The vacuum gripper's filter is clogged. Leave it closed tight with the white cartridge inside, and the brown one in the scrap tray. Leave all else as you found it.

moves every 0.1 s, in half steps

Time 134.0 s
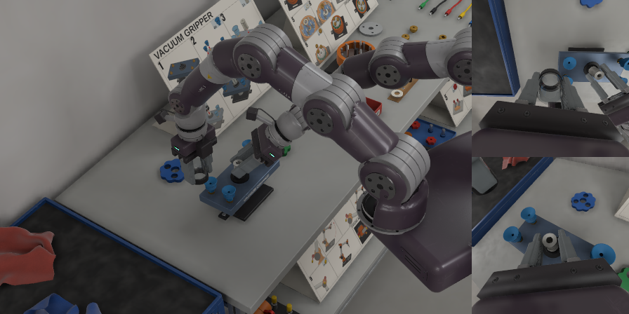C542 R471829601423563493492501600046e563745586 L453811576500600500572500570042e495706547

hold
hold
R516482499 L514498510500504500500
R538462500 L531504530500510500500
R563452510 L547512553500518500500
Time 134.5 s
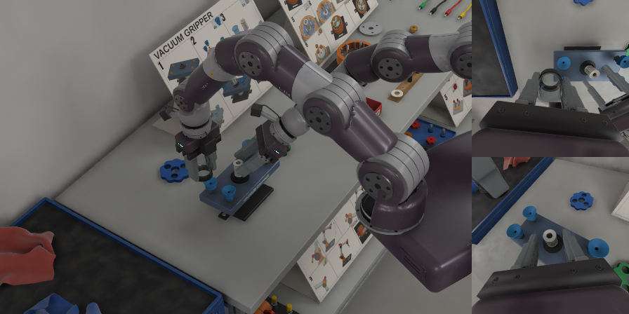C542 R475824601423563493492501600047e564741586 L456812581500600500575500566042e497707549

R585452520501502497500 L561518568500524500500
R602466531500506496500 L569518572500526500500
R609482538500508493500 L570518570502524499500
R609494543499510491500 L560516559502522499500
R608496544499512491500 L545512542503518501500
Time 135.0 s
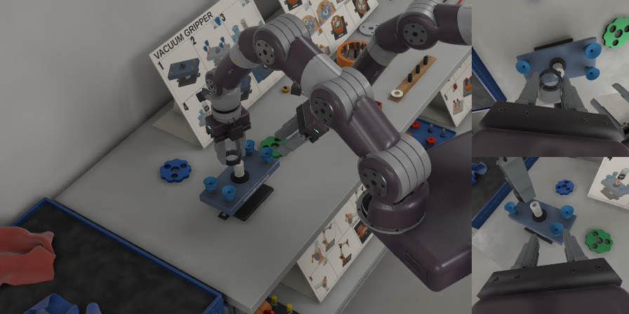C542 R499818610425566498498500600047e577724590 L471817597500600499587500550042e504710561

R598498540499512491500 L529516524502510499500
R585498534499510491500 L514526508
R559498522500506493500 L504538500
R527498509 L500544500
L502542499
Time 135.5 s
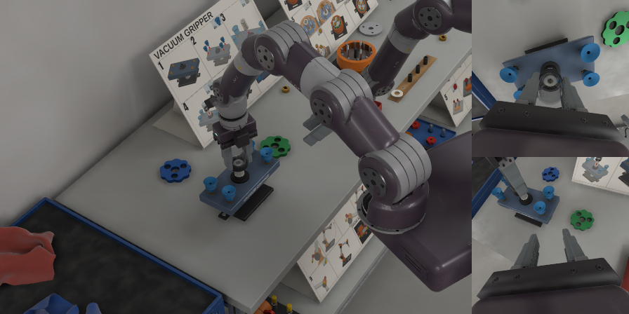C542 R516818617429570504506500600047e586718594 L475827600501600499589499546042e505716564

L502536499
R503500498 L502522499
L503508498
hold
hold
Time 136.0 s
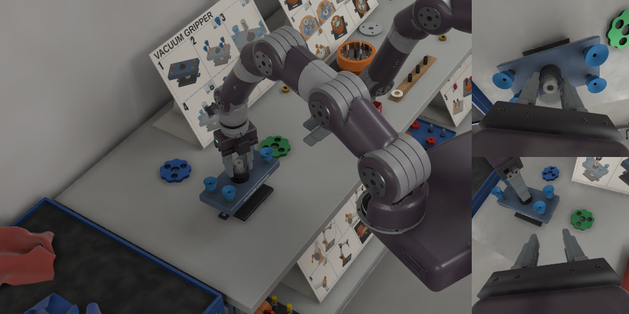C542 R517818617429570504506500600047e586718594 L475831600501600500589500546042e504720566

L502498499
L502500499
L503502501
L504506500
L504508500
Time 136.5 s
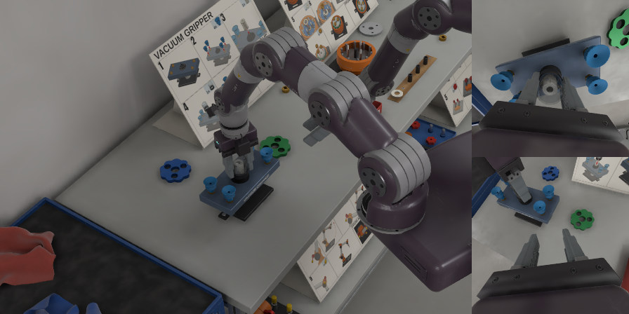C542 R517818617429570504506500600047e586718594 L475832600500600500589500546043e504721566

L502506499500526500500
L503502498499570498500
L503502498500602500500
L502502499500612500500
L502502499500614500500
